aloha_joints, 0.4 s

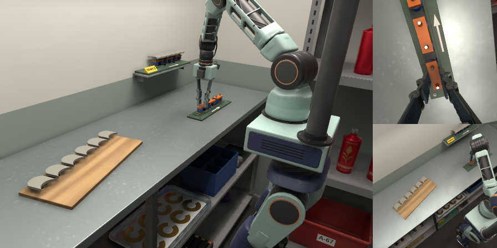R joints 13 50 -31 91 32 48 32, 482 -310 61, 0 0 -100, -100 -2 0, 23. Torso joints 418. Base. Camera -156 963 531, 46 -80 -38, -86 -51 6
[0.225, 0.875, -0.548, 1.582, 0.560, 0.843, 0.564, 0.17, 0.418, 0.000, 0.000, 0.000]

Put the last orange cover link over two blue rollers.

[0.225, 0.876, -0.547, 1.583, 0.561, 0.840, 0.563, 0.27, 0.418, 0.000, 0.000, 0.000]
